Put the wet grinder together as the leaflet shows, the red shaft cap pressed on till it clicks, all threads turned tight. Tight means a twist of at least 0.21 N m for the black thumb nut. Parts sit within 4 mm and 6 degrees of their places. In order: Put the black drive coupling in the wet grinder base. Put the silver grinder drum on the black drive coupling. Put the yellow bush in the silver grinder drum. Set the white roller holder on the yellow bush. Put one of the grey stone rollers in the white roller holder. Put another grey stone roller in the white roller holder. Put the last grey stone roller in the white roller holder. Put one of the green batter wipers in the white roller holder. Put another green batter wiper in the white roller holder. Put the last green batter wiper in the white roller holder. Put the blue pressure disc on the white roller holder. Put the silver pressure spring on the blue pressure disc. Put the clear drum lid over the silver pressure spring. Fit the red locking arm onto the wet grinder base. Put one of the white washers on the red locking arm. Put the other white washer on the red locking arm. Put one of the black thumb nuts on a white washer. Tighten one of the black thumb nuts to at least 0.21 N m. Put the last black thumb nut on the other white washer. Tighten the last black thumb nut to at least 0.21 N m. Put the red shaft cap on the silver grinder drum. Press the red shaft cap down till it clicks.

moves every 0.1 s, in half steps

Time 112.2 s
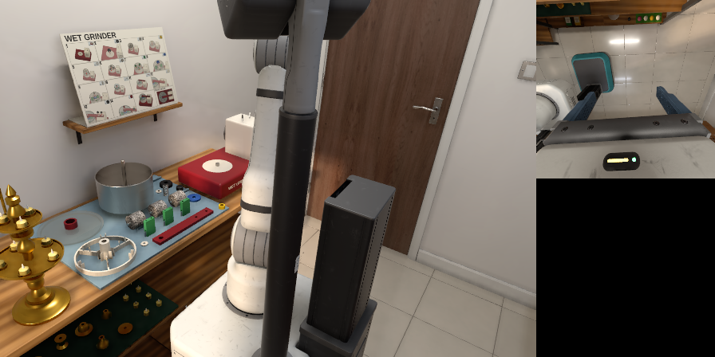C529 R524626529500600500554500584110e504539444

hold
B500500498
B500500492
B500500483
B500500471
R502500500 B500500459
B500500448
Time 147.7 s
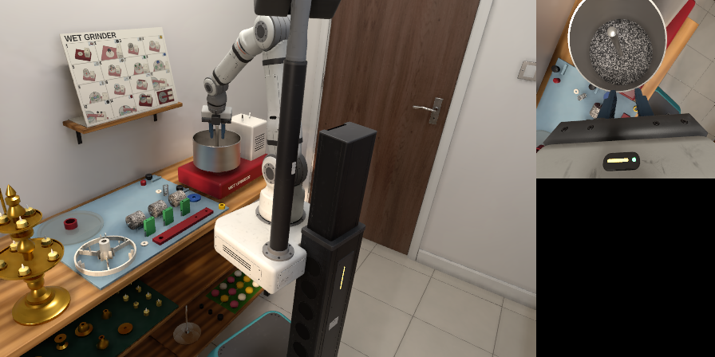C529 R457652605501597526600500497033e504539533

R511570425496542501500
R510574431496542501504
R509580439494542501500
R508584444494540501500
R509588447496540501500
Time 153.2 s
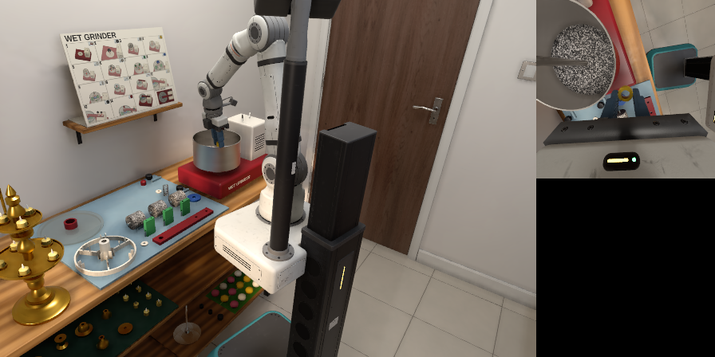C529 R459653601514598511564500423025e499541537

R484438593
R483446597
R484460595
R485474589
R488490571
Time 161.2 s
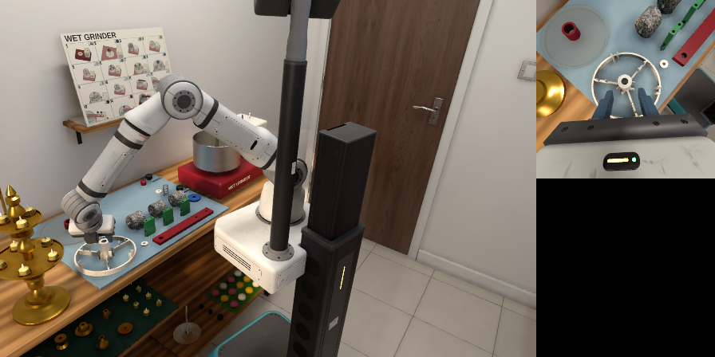C529 R382691487492584553599499517045e446575482

R500498500
hold
hold
R496512510
R495526519
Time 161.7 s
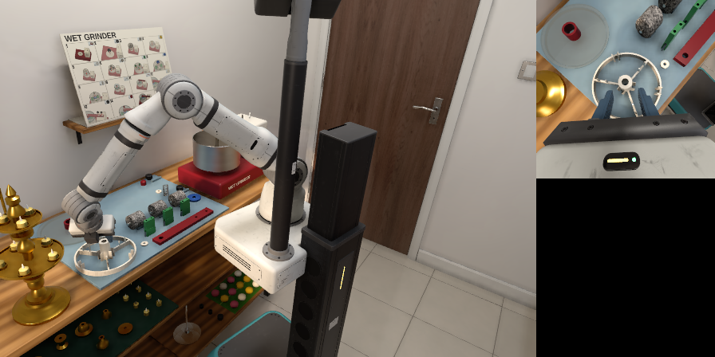C529 R381692488491584553599500517045e445575483

R493540527
R495542528
R498538524
R499528518
R498516510
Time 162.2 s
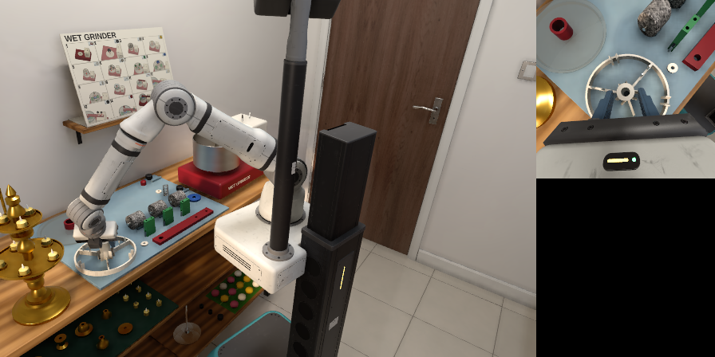C529 R380701494491585553599500517045e441580484

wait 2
R502498500500500500460
R500498500500500500460
R500500500500500500460
hold
R500500500500500500466
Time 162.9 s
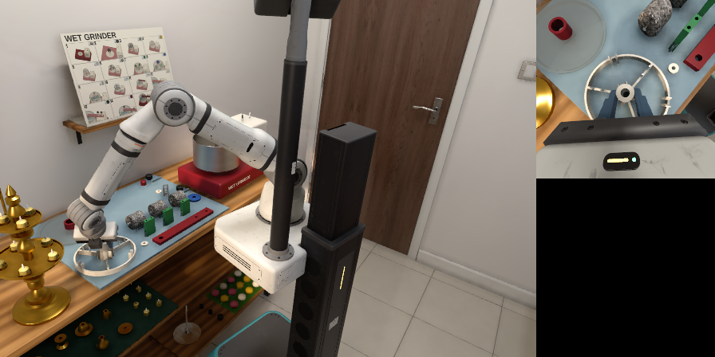C529 R380701494491584553599500517031e440580485

hold
hold
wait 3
R502472502500498500500
R505442509
R515414529500494500500
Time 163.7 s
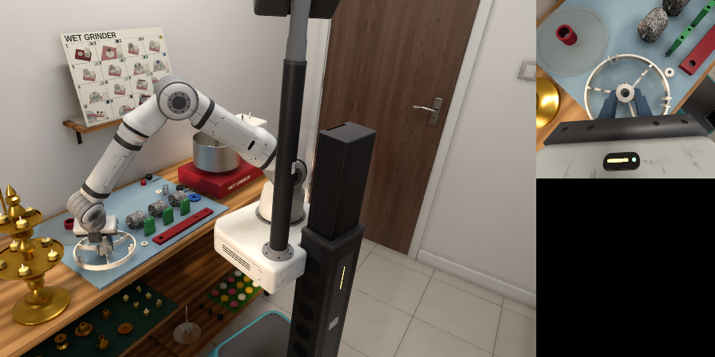C529 R381694495491585553598500518030e443576486

R528408551500490500500
R538414572500484500500
R545424583500482500500
R547434589500480500500
R549440592500480500500
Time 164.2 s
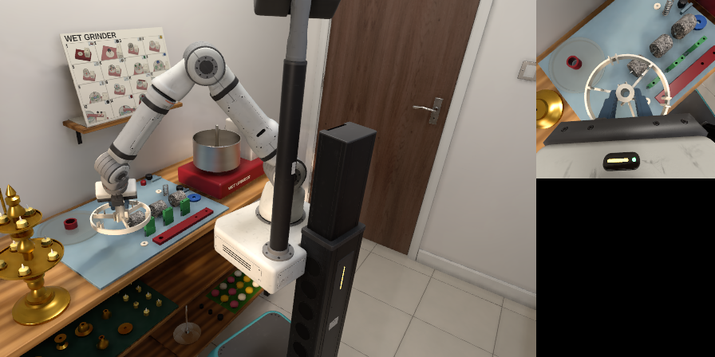C529 R390675514483585550595500533030e459557499

R553444594500480500500
R552446596502480500500
R552448596502480500500
R552450596502480498500
R552450596500478498500
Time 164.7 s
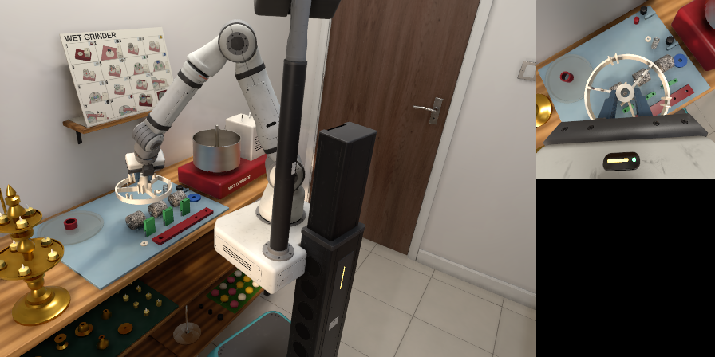C529 R404662538474585546587500549030e479544512

R552450596500478500500
R552450596502480500500
R554450597502480500500
R552450596502480500500
R552450596500480500500
